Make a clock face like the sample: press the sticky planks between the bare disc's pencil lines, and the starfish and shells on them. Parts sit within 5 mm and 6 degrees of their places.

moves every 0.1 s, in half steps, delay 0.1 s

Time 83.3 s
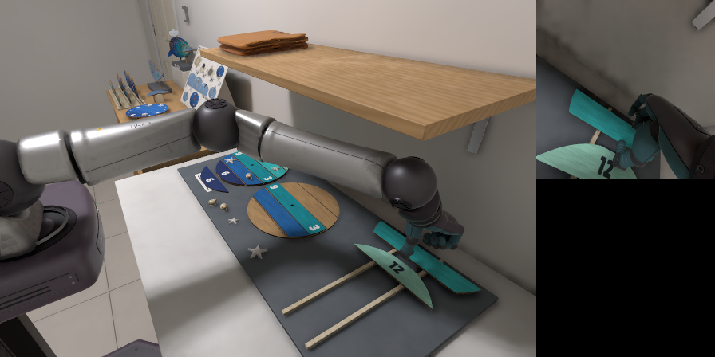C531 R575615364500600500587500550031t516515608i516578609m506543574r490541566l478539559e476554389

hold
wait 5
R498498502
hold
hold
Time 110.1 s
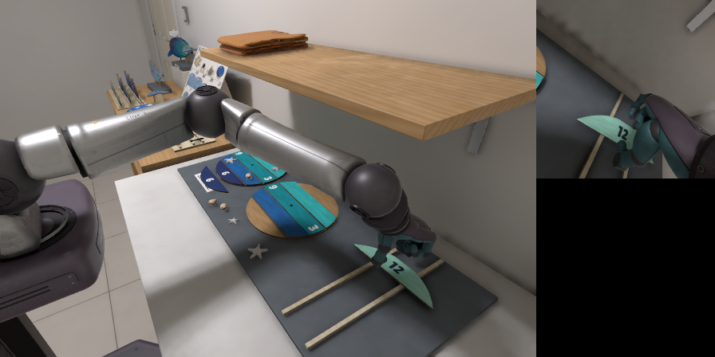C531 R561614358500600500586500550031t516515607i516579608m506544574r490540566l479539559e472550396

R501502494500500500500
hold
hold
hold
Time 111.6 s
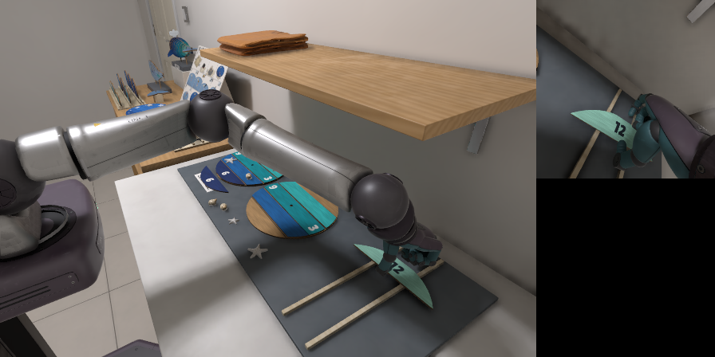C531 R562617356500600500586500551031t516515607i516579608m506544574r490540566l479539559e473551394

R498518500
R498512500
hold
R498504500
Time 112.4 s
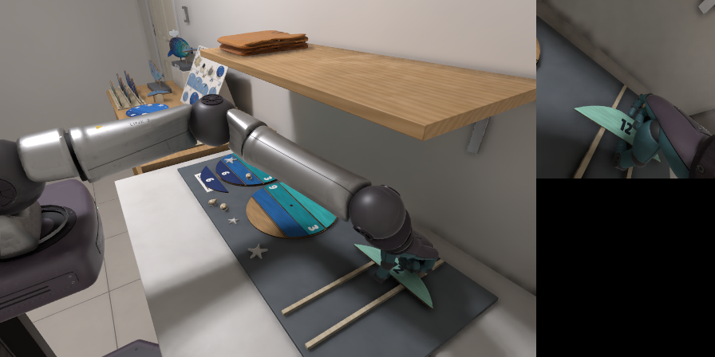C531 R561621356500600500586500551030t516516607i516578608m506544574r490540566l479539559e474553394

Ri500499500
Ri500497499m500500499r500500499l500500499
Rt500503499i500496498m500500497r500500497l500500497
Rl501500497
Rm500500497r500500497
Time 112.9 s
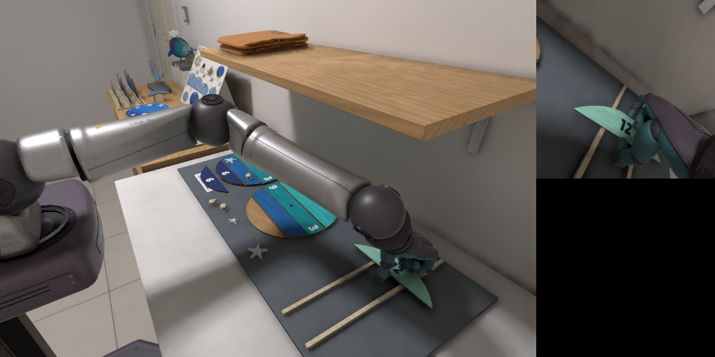C531 R561621356500600500586500551025t516519607i516574607m506544573r490540565l478539558e474553394

Rm500500497r500500497l501501498
Rm500500497l500500498
Rm500500497r500501497l500500498
hold
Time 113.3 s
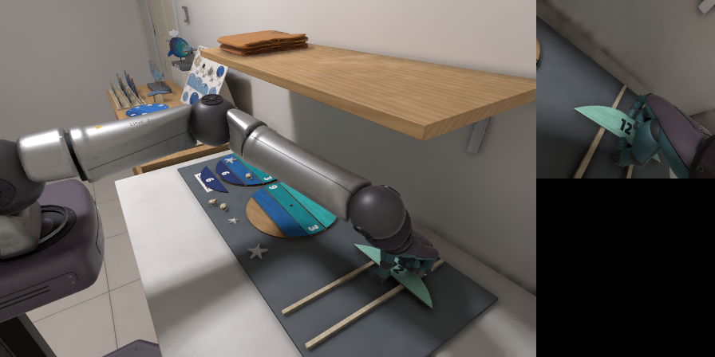C531 R561621356500600500586500551024t516520606i516574607m506544569r490540561l479540555e474553394

R500496500m500500497l500501499
R500490500
R498480500m500501498r500501499l500501499
R498470502e497490503
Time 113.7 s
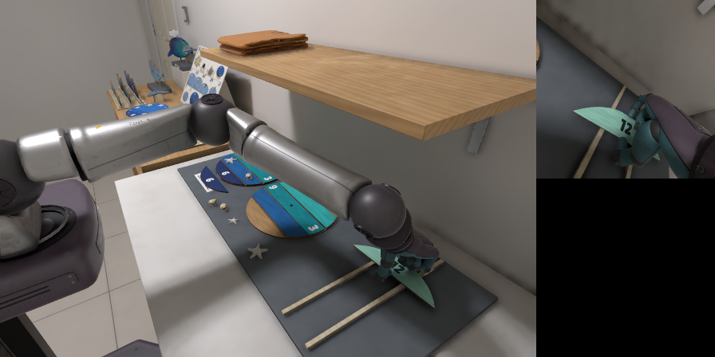C531 R562620356500600500586500551024t516520606i516574607m506544566r490541559l478540554e474553394

R494458509e491490512
R486456530e480484528
R476456556e463478549
R463468590500502500500e442480573
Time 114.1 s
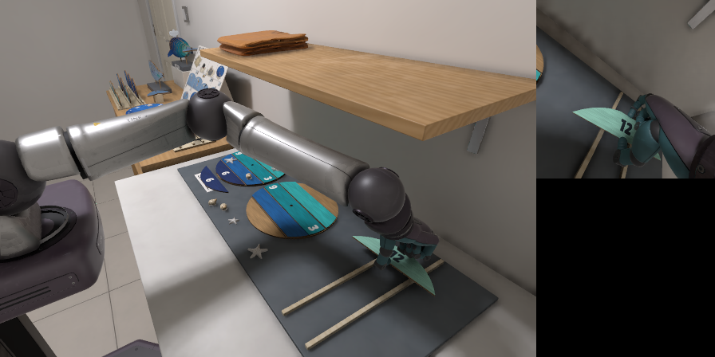C531 R560614359500600500586500551025t516520606i516574607m506545565r490542558l478541553e472550396

R453480617500504500500e424484588
R443492635500504500500e410494595
R439496642500504500500
R438498646500504500500
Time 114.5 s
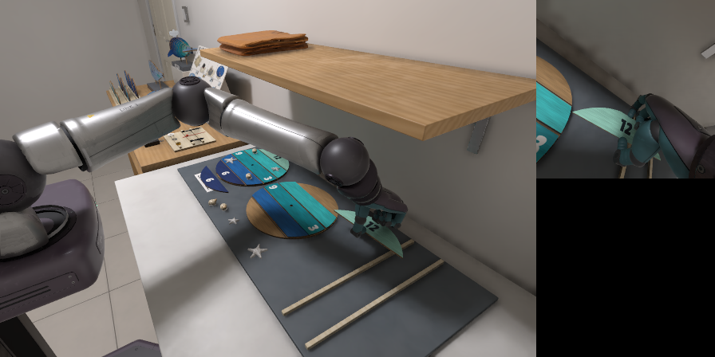C531 R553611379500600500587500550025t516520606i516574607m506545565r490542558l478541553e461547410

R440502647500504500500e394500576
R441506645500504500500e396506566
R442512641e402512555
R449516626500502500500e411512545
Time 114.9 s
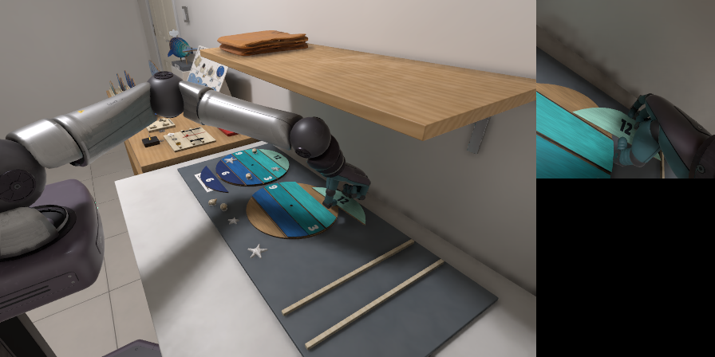C531 R543611404500600500588500547025t516520606i516574607m506545565r490542558l478541553e443547423

R455518605500502500500e430516532
R471516571
R481512541
R492506517
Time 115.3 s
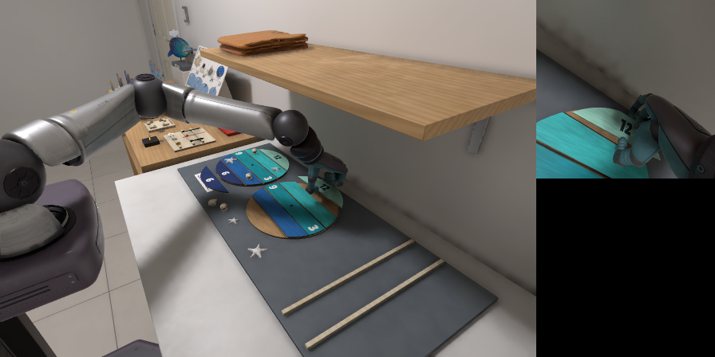C531 R536615422500600500589500546025t516520606i516574607m506545565r490542558l478541553e430549430

R497502505
hold
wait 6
R501498496
hold
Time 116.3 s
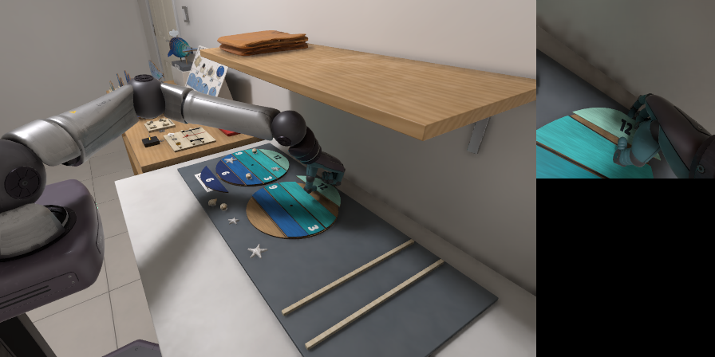C531 R535615423500600500589500546025t516520606i516574607m506545565r490542558l478541553e428550431

hold
hold
R499506496500502500500
R499512496
R499520496
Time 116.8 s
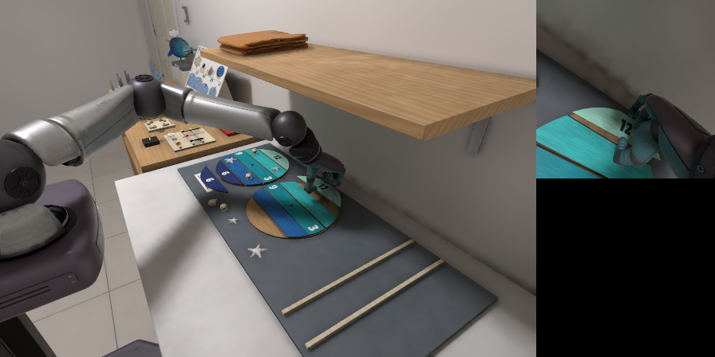C531 R535616423500600500589500546025t516520606i516574607m506545565r490542558l478541553e429550430

R499524496502502500500
R499522496
R499518496
R498512498
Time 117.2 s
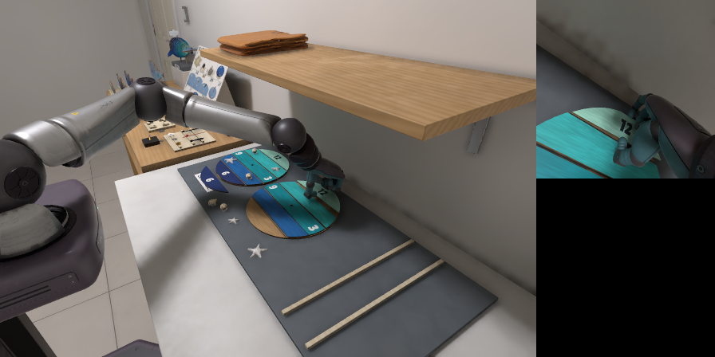C531 R535620423500600500589500545025t516520606i516574607m506545565r490542558l478541553e429551430

Rt499502499i500498500
Rt500501500i500499500
Rt500499500i500501500
Rt499497501i499503500
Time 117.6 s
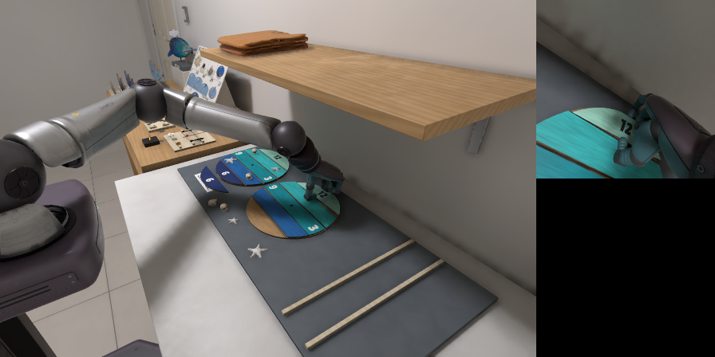C531 R535621423500600500589500545025t516520606i516574607m506545565r490542558l478541553e429552430

Ri500503500
Rt500497501
Rt500498501
hold
Rt500498501
hold
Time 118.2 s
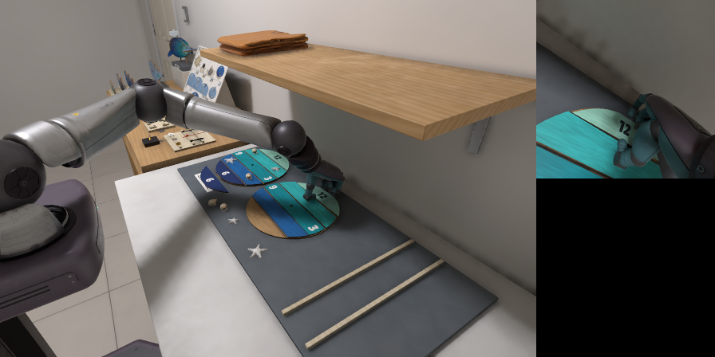C531 R535621423500600500589500545030t515517607i516577607m506545565r490542558l478541553e429552430

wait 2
R498498498
R498494498t501502499i501494500m500499509r500498508l501498507
Rt501505500i500499500
Rt500504499i500496499m500500506r500500504l500499504
Rt501509498i501491498m500500498r500501498l500501498
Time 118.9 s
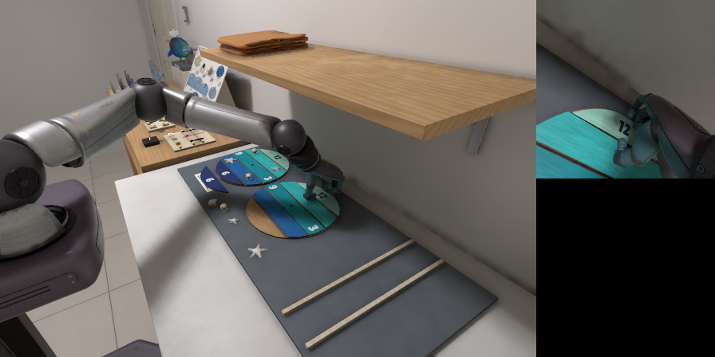C531 R535620423500600500589500545025t516519607i517575607m506543573r490540565l479539559e429552430

Rt500502500i500496501m500500501r500500501l500500501
Rt500501500i500496501
Rt500499500l500500502
Rt501503500
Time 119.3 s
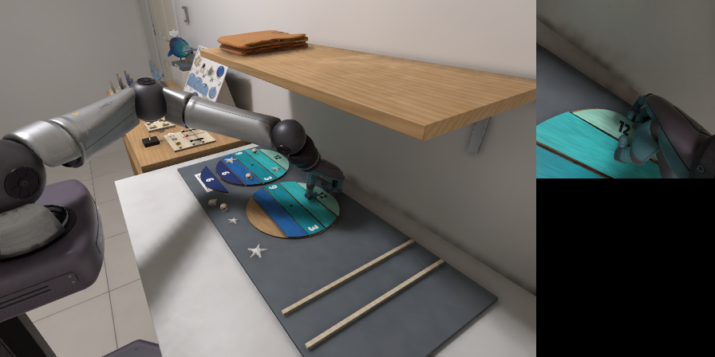C531 R535620423500600500589500545018t516523606i517568607m506544574r490540566l479539560e429552430

Rt500502499i500497499r500500499l500500499
Rt501507498i501493497m500500497r500500497l500500497
Rt500501500i500499500m499500500r499500500l501500500
R500504498i499503502m500500501l500500501
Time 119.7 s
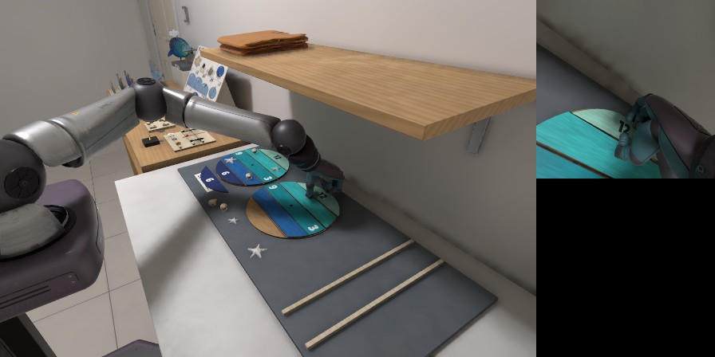C531 R535620423500600500589500545011t517528605i518563606m506544572r490540564l479539558e429552430

R500510498m500500502r500500502
R500516498
R498520498i500501500
R498522498
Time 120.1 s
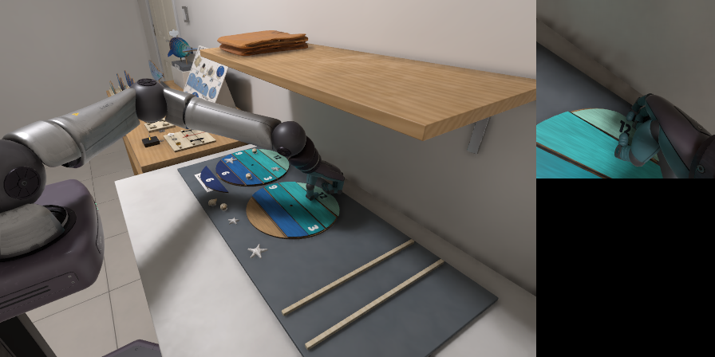C531 R535621423500600501589499545014t517526606i517566607m506543574r490540566l478539560e429552430

R498524498e500522502
Re500520500
Ri499502503
R497522497t501499502
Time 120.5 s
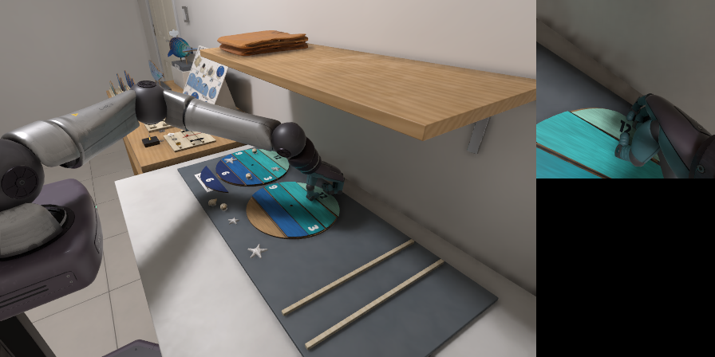C531 R535622423501600501589499545013t517527604i518566606m506543574r490540566l478539560e429553430

Rt501499503
Ri499503504
Rt501498503
R497516497t501498504i499503504
R497508497t501497504
R495492497i499504504
R492472498t502496503i499504504
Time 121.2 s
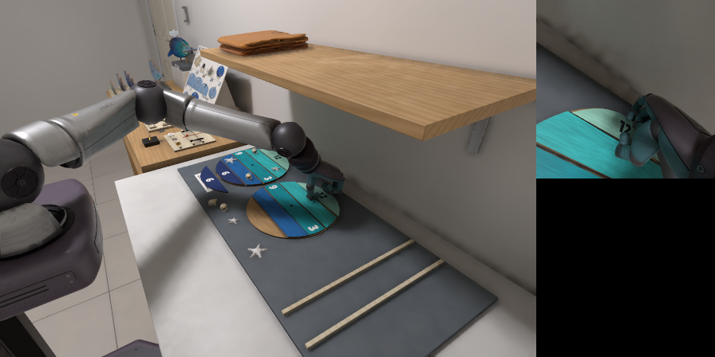C531 R535621423500600501589499545012t517528606i517566607m506543574r490540566l478539560e429553430

R477454501500498500500t501494503i498507503
R456440505500494500500t500497499i500504500e457466511
R422448512500488500500t499500498i500499498e429466518
R390464520500484500500i501497497e404474520
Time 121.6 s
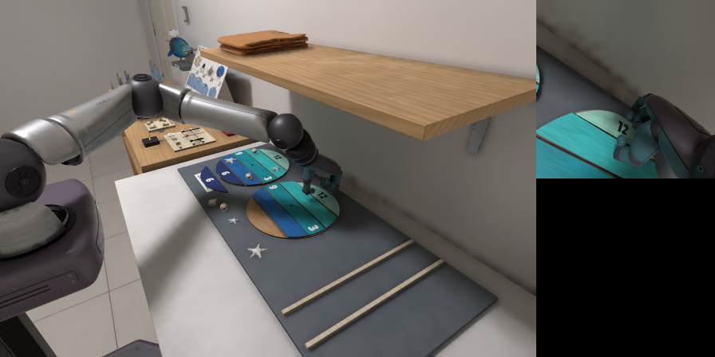C531 R532615423500600500589500546021t518523609i516573610m506543574r490540566l478539560e426549431

R366482525500480500500e383480520
R353492526500480500500e372482514
R347498527500478502500t500501499e366484506
R345500527500478502500e362484497
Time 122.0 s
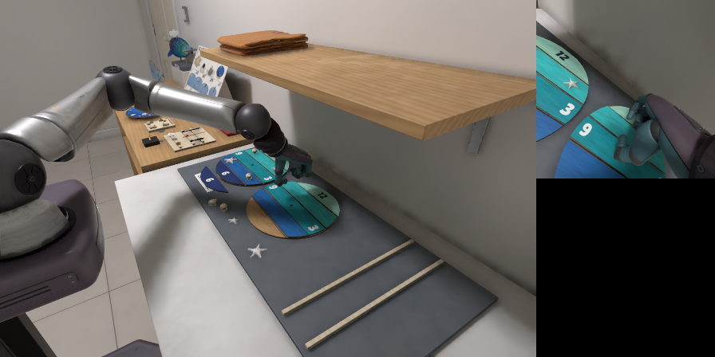C531 R511611428501600500584499555018t517524607i517570608m506543574r490540566l478539560e407545435

R345504527500478502500e362488487
R347508527500478500500e356494478
R358514523500480500500e367496470
R375516521500482502500e384498467
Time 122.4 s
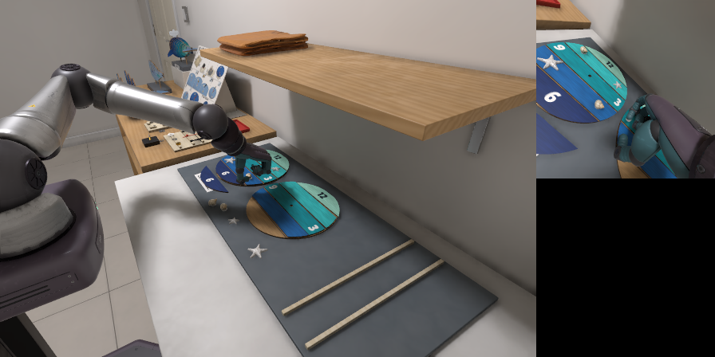C531 R485611433500600500576499565017t517525606i517570607m506543574r490540566l478539560e383543433

R405516515500486502500e412502471
R439514510
R469510504
R488504499500498500500
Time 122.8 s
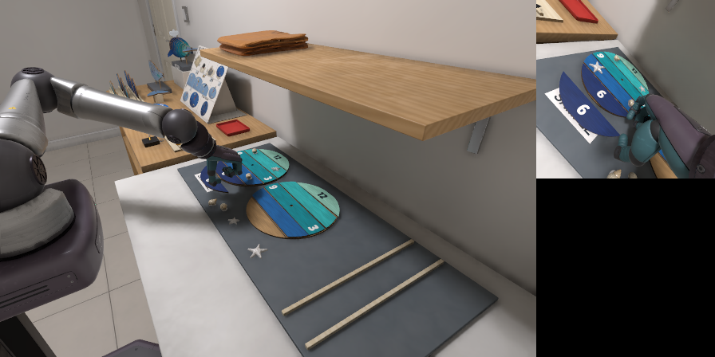C531 R467614436500600500570500572017t517525606i517570607m506543574r490540566l478539560e366543428

hold
hold
hold
hold
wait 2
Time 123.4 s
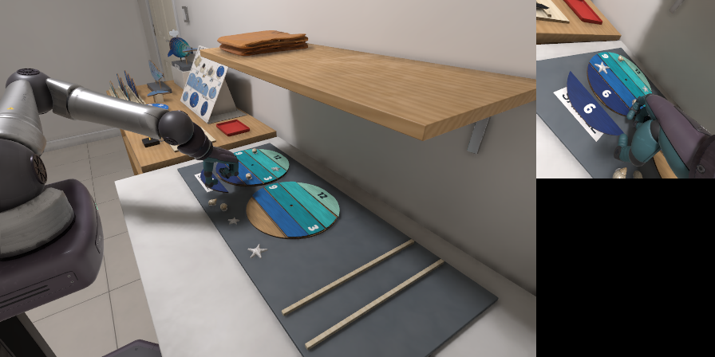C531 R465615436500600500569500572017t517525606i517570607m506543574r490540566l478539560e365543428

R498510500
R496522499
R496534501
R494538501502502502500
R496532501
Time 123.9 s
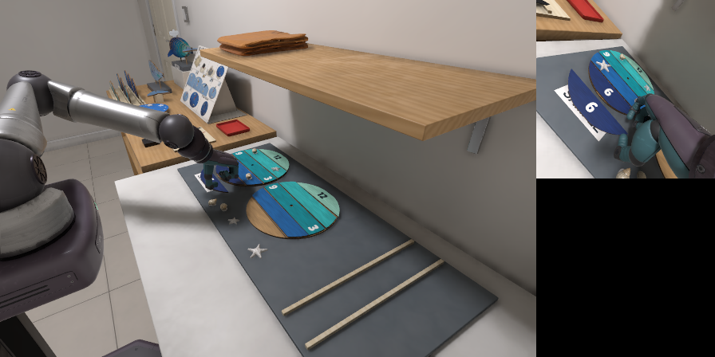C531 R465618436500600500569500572017t517525606i517570607m506543574r490540566l478539560e364545428

R498524500e500520502
R500514498
R498508498
hold
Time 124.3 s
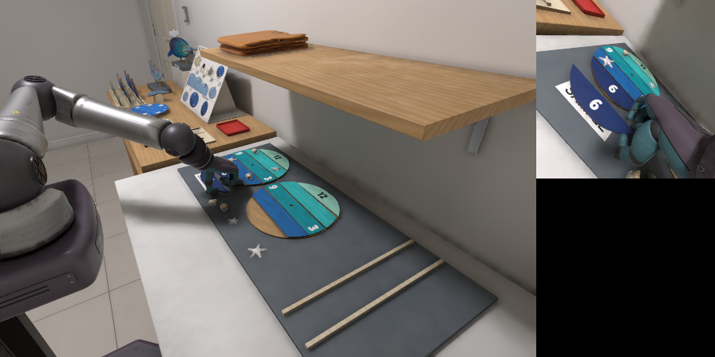C531 R465622437500600501570500572017t517525606i517569607m506543574r490540566l478539560e365548428

hold
Ri500500501
Rt500504500i500496501
hold
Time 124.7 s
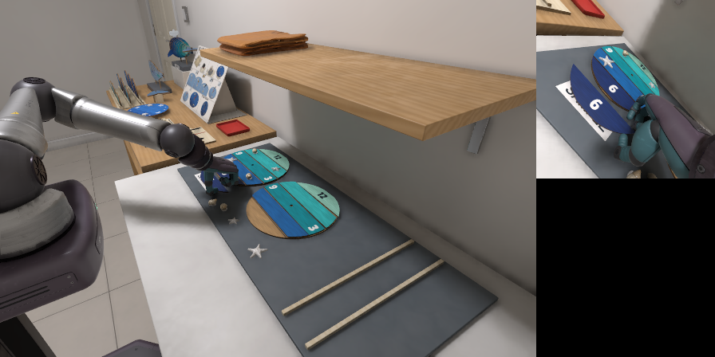C531 R465622437500600501570499572017t517525606i517570607m506543574r490540566l478539560e364548428

Rt500504500i500496500
Ri500495500
hold
Rt500501500i500495500
Rt500497500i501495500
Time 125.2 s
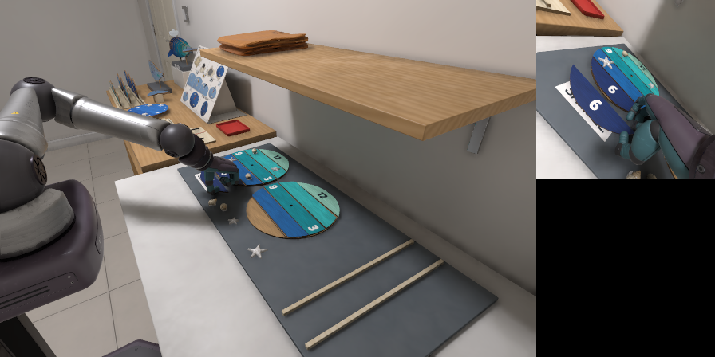C531 R465622437500600502570499572011t517530606i517567608m506543574r490540566l478539560e364548428

Ri501495500
Ri501494499
Rt500501500i500498499r500500499
Rt501505499i501497498m500500498r500501498l501500498
Rt501508498i501496498m500500497r500500497l501500497
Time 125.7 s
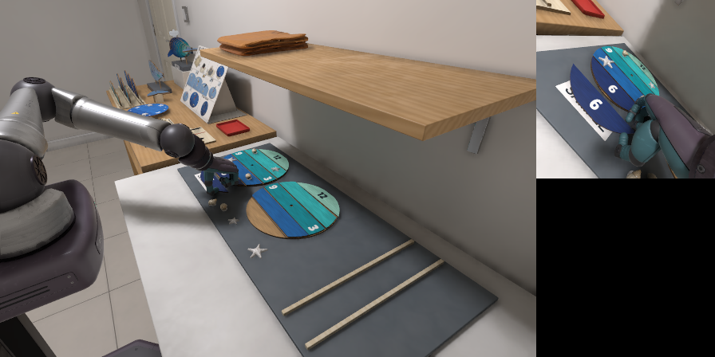C531 R464623437500600501570499572011t517527606i518563607m506543574r490540566l478539560e364548428

R500500498t501505499i501497499m500500497r500500497
Rt500505498i500496498m500500497r500500497l501500497
R500498498t500506498i500495498m500500497r500500497
Ri501494498m500500497r500500497l500500498
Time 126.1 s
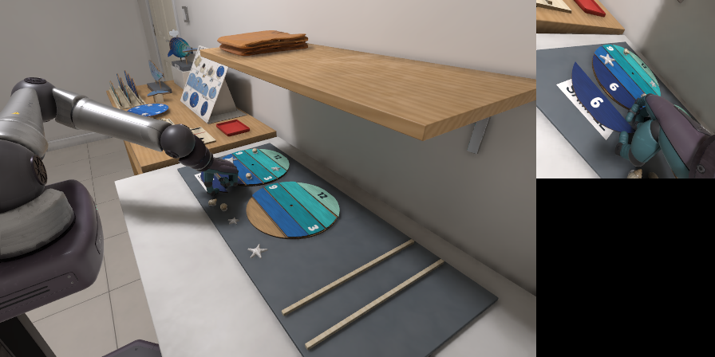C531 R464623437499600500570500572009t518529606i518563607m506544571r490540562l479539556e365548428

Rm500500497r500500497l500500498
R500496498t501508497i501493497m500500497l500500498
Rm500500497r500501497l500501498
R500494498
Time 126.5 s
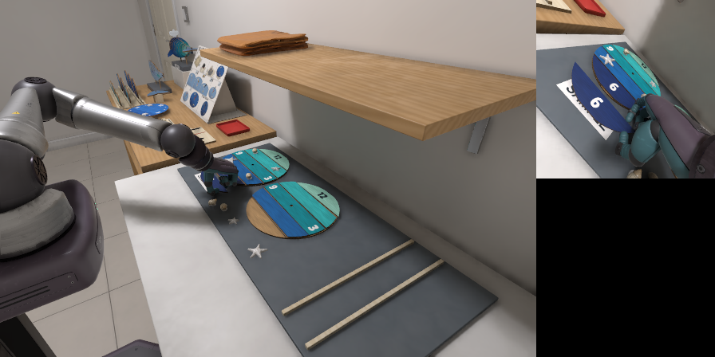C531 R464623437499600500570500572009t517529607i518563607m506544567r491540559l479539553e365548428

Rm500501498l500501499
Rm500501498r499501499l500501499
Rt500503499i500498500l500501499
Rt499498502i499499503m500499511r500499509l500498508
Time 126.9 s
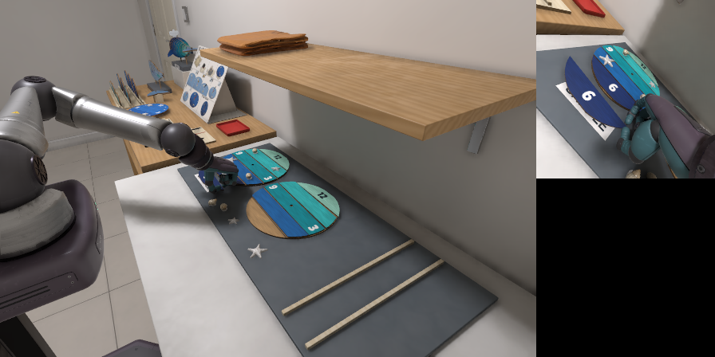C531 R464622437499600500570500572000t518537604i519557605m506544564r490541557l479541552e365547428

Rt499499503m500499511
Rt499501502i500498502
Rt500503501i500496501
Rt500497500i499503500
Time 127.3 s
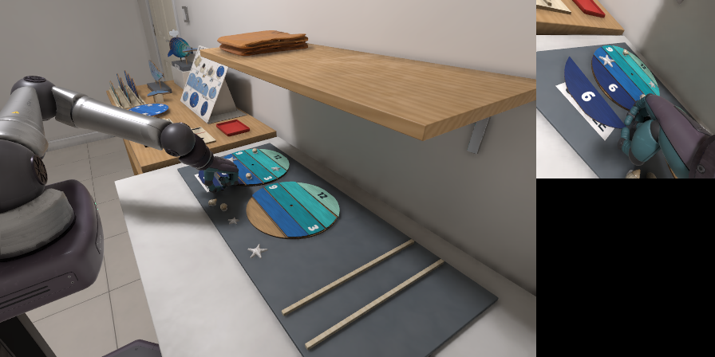C531 R464622437499600500570500572000t517537606i519556607m506543574r490540565l478539559e365547428

R498496498t500494500i499509500
R498492498t500497500i499508501
R497484503500500498500t499488500i498516500
R494480511500502498500t498481502i497518501
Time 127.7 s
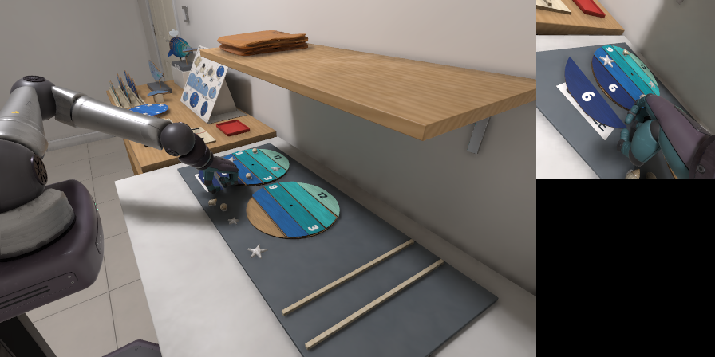C531 R464622437499600500570500572004t517534606i518561608m506544574r490540566l478539560e365547428

R485478523500504498500i498514500
R474480535500506500500e466480478
R465486550500506500500e454482474
R459494559500508500500e453486472
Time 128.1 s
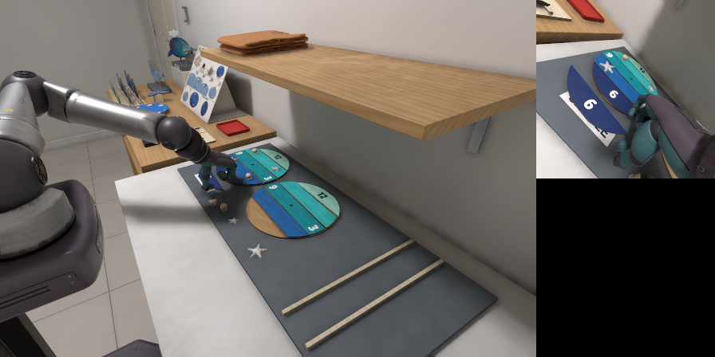C531 R462619440500600500571500570031t515516608i516578608m506544574r490540566l478539560e361544426

R455498566500508500500e453486472
R452498572500510500500e457484470
R452498572500510500500e461482471
R454498570500510500500e467484475
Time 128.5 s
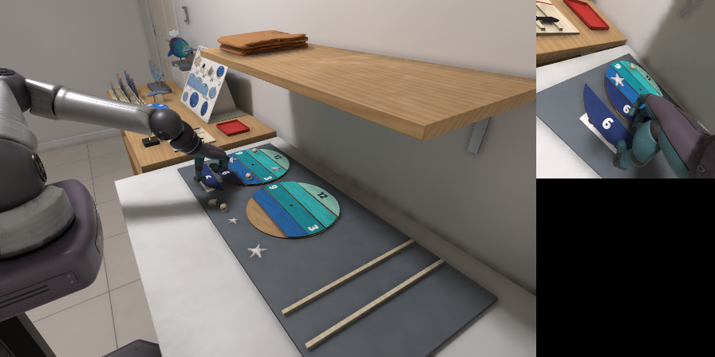C531 R455618451500600500574500567031t515515608i516579608m506544574r490540566l478539560e353541421

R458500563500508500500e476492481
R464502556500506500500e479498485
R470506543500504500500
R479510530500504500500
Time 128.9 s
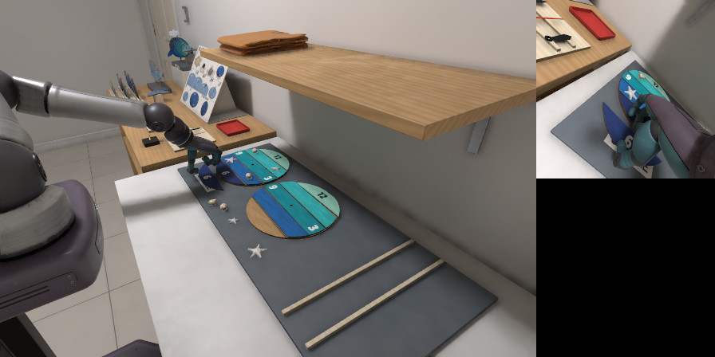C531 R448618463500600500578500563031t515515608i516579608m506544574r490540566l478539560e349539418

R488514516
R494516507
R498516500
R500514498
